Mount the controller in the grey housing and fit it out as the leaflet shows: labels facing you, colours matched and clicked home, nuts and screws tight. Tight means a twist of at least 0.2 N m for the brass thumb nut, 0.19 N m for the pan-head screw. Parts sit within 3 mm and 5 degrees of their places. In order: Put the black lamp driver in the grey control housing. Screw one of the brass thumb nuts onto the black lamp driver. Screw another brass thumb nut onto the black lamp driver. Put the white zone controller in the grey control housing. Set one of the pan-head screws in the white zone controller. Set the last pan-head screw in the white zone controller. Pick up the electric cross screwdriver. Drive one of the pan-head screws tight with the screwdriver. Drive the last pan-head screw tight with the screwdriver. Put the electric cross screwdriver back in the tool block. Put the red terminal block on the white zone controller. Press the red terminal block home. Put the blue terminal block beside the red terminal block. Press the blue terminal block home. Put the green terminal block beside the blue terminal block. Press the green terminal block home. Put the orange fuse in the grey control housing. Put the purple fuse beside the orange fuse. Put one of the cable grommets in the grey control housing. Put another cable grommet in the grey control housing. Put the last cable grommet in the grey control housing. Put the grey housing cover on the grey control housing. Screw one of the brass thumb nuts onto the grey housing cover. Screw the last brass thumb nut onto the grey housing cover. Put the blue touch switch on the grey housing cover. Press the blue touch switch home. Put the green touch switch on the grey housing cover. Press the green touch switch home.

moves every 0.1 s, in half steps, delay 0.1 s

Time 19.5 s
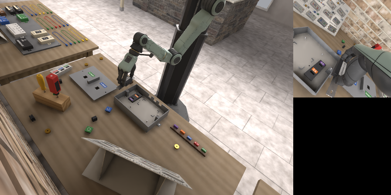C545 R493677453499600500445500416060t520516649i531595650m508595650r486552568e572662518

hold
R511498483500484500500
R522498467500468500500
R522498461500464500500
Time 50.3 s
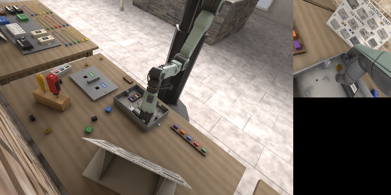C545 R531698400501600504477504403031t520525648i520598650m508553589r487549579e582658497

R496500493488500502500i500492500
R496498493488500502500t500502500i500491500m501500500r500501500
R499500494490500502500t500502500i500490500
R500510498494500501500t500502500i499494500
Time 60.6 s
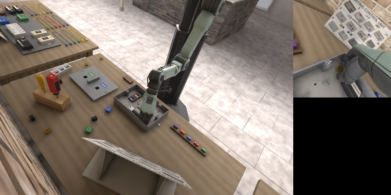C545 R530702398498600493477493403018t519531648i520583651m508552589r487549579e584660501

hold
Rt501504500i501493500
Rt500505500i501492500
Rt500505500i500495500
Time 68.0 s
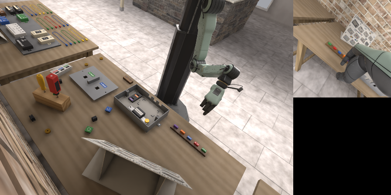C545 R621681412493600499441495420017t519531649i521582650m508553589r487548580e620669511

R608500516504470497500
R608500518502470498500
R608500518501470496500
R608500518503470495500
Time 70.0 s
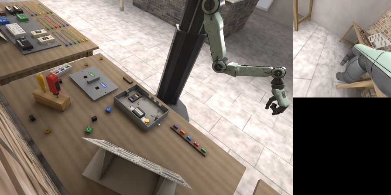C545 R739681430498600501547501412017t519531649i521582650m508553589r487548580e658656505

R534498505499490496500
hold
R500498498500500498500
hold
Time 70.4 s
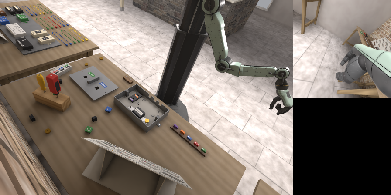C545 R745680431500600500552500415017t519531649i521582650m508553589r487548580e662653504

R500500502 B500500499
B501500496
B502500491
B503500486
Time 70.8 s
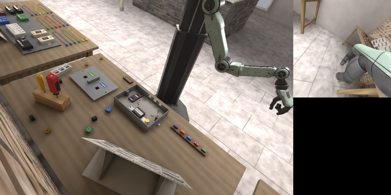C545 R744680430500600500551500414017t519531649i521582650m508553589r487548580e662653503

B505500480
R500500498 B507500474
B508500468
R497500496 B509500463
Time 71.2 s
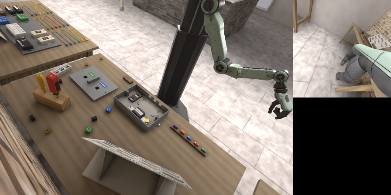C545 R735680418500600500545500411017t519531649i521582650m508553589r487548580e658653499

B511500458
B512500454
B513499450
B514499446
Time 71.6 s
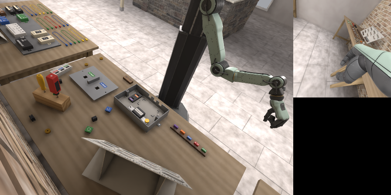C545 R714680398500600500533500406017t519531649i521582650m508553589r487548580e650653489

B515499443
R498500500 B516499440
B517499437
B517499435
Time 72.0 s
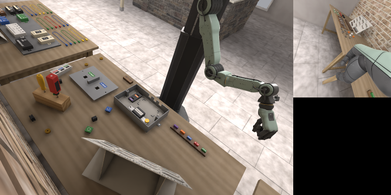C545 R682681376500600500515500401017t519531649i521582650m508553589r487548580e636653477

B517499433
B518499432
B518499432
B518499432
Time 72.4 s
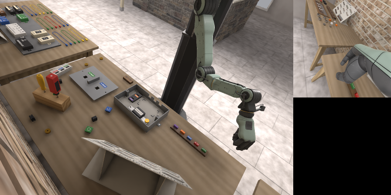C545 R642681358500600500494500400017t519531649i521582650m508553589r487548580e617653466

B518499432
B518499433
B517499434
B516499436
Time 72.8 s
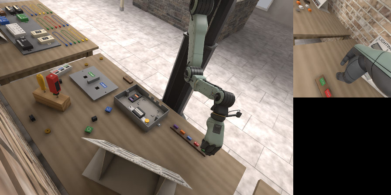C545 R598681348500600500474500404017t519531649i521582650m508553589r487548580e596653460

B516499439
B515499443
B514499446
B513499450
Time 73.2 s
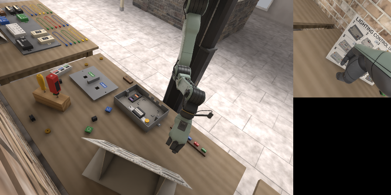C545 R558681348500600500456500410017t519531649i521582650m508553589r487548580e576653458

B512499454
B511499458
B510499463
R502500500 B508499469
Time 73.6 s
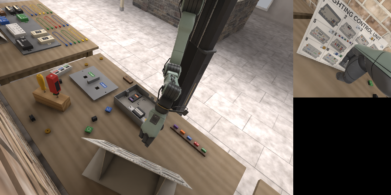C545 R528681353500600500444500417017t519531649i521582650m508553589r487548580e561653459

B507499474
B506499479
B504500485
R502500500 B502500491
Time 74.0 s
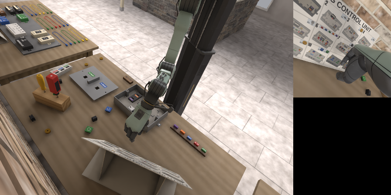C545 R512681357500600500438500422017t519531649i521582650m508553589r487548580e553653460

B502500495
B507500492
B518499481
R494502499 B531499468
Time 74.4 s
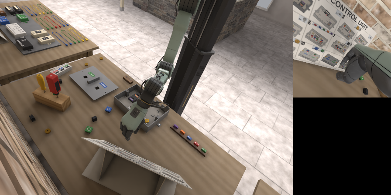C545 R506680358500600500436500424017t520531649i521582650m508552589r487548580e549653460

B541498459
R490504500 B548498451
B552497448
B551497448
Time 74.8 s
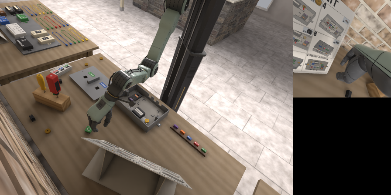C545 R464681366500600500425500433017t519531649i521582650m508553589r487548580e525653461

B546498452
B539498460
B529499470
R506496499 B517499484
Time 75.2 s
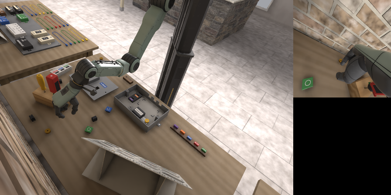C545 R423681380501600500417501445017t519531649i521582650m508553589r487548580e496653466

R510496498
R510496498
hold
hold
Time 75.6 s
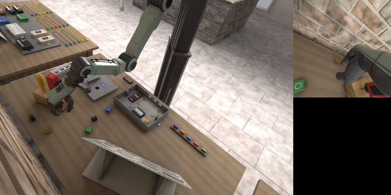C545 R421680381500600500416500446017t519531649i521582650m508553589r487548580e491653467

hold
hold
hold
hold
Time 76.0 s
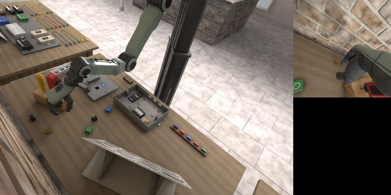C545 R419681382500600500416500446017t519531649i521582650m508553589r487548580e490653467

R476518483t500497500i499503500
R449538464
R440546457500502500500
R444544459
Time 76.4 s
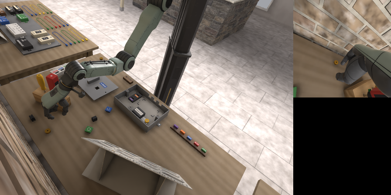C545 R413686377501600501416501446021t519528649i520584650m508553589r487548580e487650464

R451538463
R457532468498502502500
R464524475
R481512486
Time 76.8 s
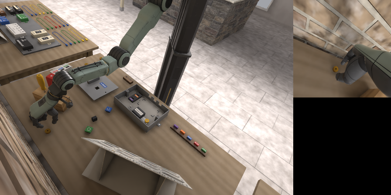C545 R402694369501600501415501447021t519528649i520584650m508553589r487548580e479639456

hold
hold
hold
hold
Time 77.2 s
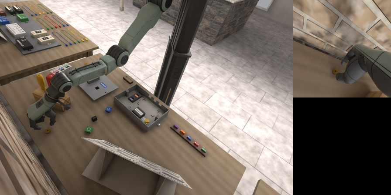C545 R401695368500600500415500447021t519528649i520584650m508553589r487548580e478636455

hold
hold
hold
R502518500
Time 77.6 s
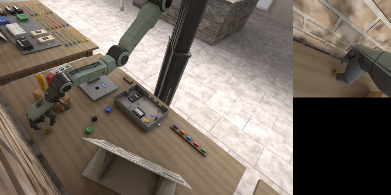C545 R401695368500600500415500447021t519528649i520584650m508553589r487548580e478637455

R502536498
R502540498
R500532500
R500524502
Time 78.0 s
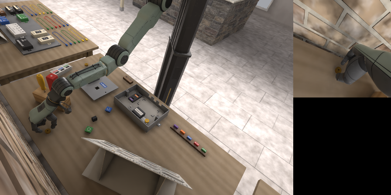C545 R401702368500600501415500447021t519528649i520584650m508553589r487548580e478636454

R500516500498500500500
R500508500
R500504500
hold
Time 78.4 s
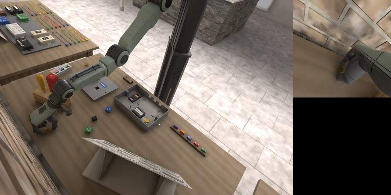C545 R401705368500600500415500447021t519528649i520584650m508553589r487548580e477636454

hold
Rt500503500i500498500
Rt500506500i500495500
Ri500495500
Rt500505500i500494500
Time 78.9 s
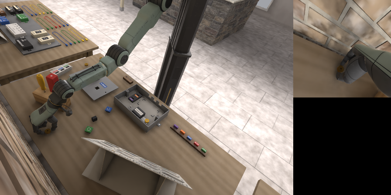C545 R401706368500600500415500447016t519532649i520582650m508553589r487548580e477636454

Rt500504500i501494500
Rt500504500i501494500
Rt500504500i501494500
Rt500503499i500495499r500500499
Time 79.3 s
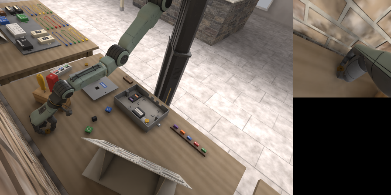C545 R401705368500600500415500447010t520535649i521576651m508553589r487548580e477636454

Rt501508498i501491497m500500496r500500497
Rt501512496i502487495r500500496
Rt501513496m500500496
Rt501514496i502487496m500500496r500500496
Ri502488497m500500496
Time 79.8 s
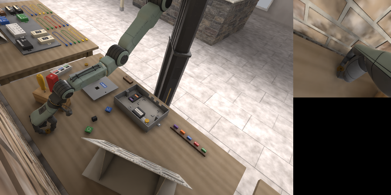C545 R401706368500600500415500447009t520536648i521574650m508553586r487548576e477636454

Rm500500496r500500497
Rm500500496r500501497
R500498500
R500492500m500500497r500501497e500492500
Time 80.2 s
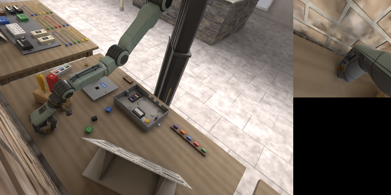C545 R401706368500600500415500447009t519536648i521575650m508553581r487549572e477636454

R500480500t502513497m500500497r500501497e500480500
R500468500e500468500
R500458502m500501498r500501498e500462500
R500448502e500460502
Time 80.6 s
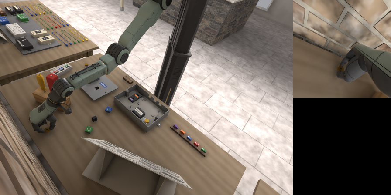C545 R401701367500600500415500447008t520536648i521575650m508553577r487550569e477632454

R500446500e500460500
R500456500e500460500
R500464500e500458498
R500462500e500458500
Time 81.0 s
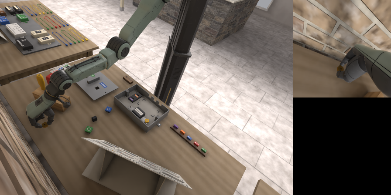C545 R401690368500600500415500447009t520536648i521575650m508554576r487551568e478623454

R500456500e500460500
R500456502e500460500
R500460502e500458500
R500460500e500456498
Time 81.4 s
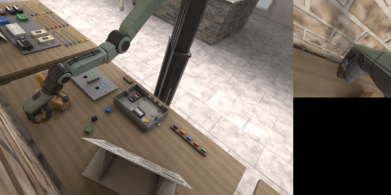C545 R401681368500600500415500447009t520536648i521575650m508554576r487551568e478614454

R500458500e500458498
R500458500e500458500
R500462500e500458500
R500470500e498458498
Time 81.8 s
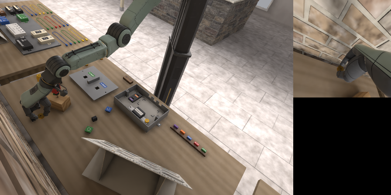C545 R401672368500600500415500447009t520536648i521575650m508554576r487551568e478604454

R500480500e500470498
hold
hold
hold
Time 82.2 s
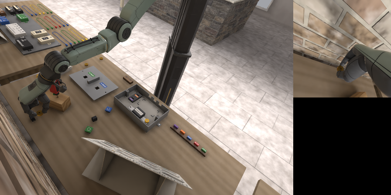C545 R401668368500600500415500447009t520536648i521575650m508554576r487551568e477598454

hold
hold
R523504513500496500500
R547508527500490500500
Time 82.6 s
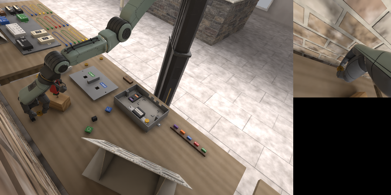C545 R401668368500600500415500447009t520536648i521575650m508554576r487551568e477598454

R560512532500486500500
R567510537500486500500
R577514543500484500500
R585516545502480500500
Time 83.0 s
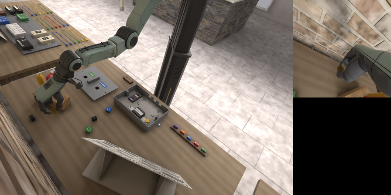C545 R415670375499600499421499439009t520536648i521575650m508554576r487551568e487613465

R592518548502480498500
R595518552500480498500
R597520553502478498500
R597518553502478498500
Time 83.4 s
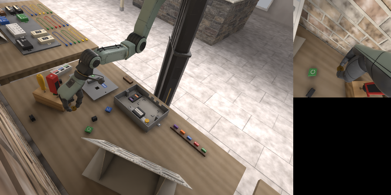C545 R435674386499600499431499428009t520536648i521575650m508554576r487551568e501626480

R595518554502478498500
R595520552502478498500
R597520551502478498500
R597518551500480498500
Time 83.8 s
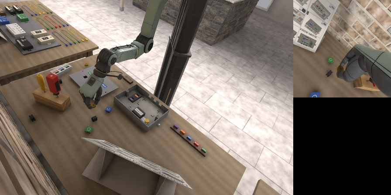C545 R456678397500600500444499417009t520536648i521575650m508554576r487551568e513633495

R597518553500480500500t503513497r500501500
R597518553502478500500
R597518551502478498500
R595518552500478498500
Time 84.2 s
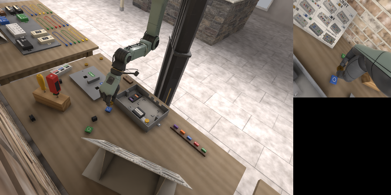C545 R478682408499600500458499409009t521536649i521575650m508554576r487552568e525636512

R595520552500478498500
R590528548502480498500
R581542544502482498500
R558552531500486498500
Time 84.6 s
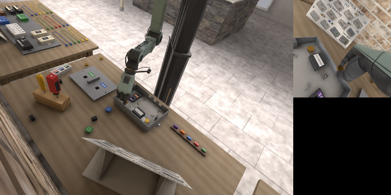C545 R498688419499600500472500404009t521536649i521575650m508554576r487552568e531635528

R530554516
R511538506
R502516502
hold
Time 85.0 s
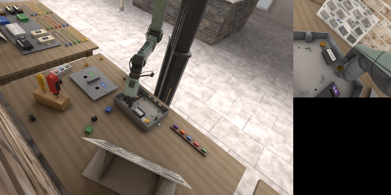C545 R504697422500600500476500403009t521536649i521575650m508554576r487552568e533634535

hold
R500500502
Rt500513496i502487496
R500500500
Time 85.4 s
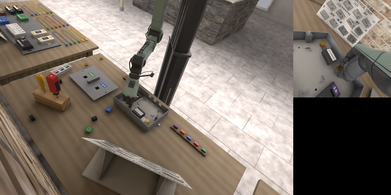C545 R504697422500600500476500403009t521536649i521575650m508554576r487552568e533634535

hold
hold
R500500500
R498504500
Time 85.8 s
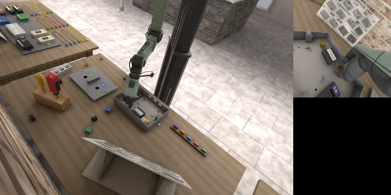C545 R504697422500600500476500403009t520537648i521575650m508554576r487552568e533634535

R498510500
R498510500
R500510500
R500510500
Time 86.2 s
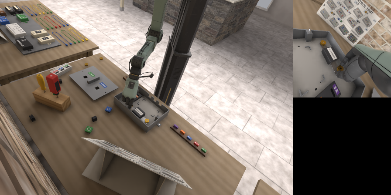C545 R504699422500600500477500403009t520536648i521575650m508554576r487552568e533634535

R500510500
R500510500
R500508500
R500506500
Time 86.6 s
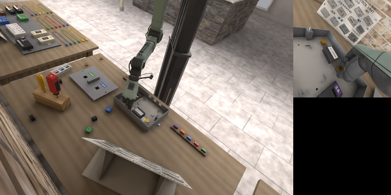C545 R504701422500600500476500403009t520536648i522574650m508554576r487552568e533634535

hold
R500500500
hold
hold
hold
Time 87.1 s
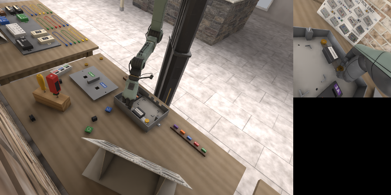C545 R504701422500600500476500403009t520536648i522574650m508554576r487552568e533634535

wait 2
Rt501511497i501489497
R500502500502498500500t500505499i500496499
R500502500506498499500t500499500i500501500
R500502502510500498500
R503500504512500498500t500499500
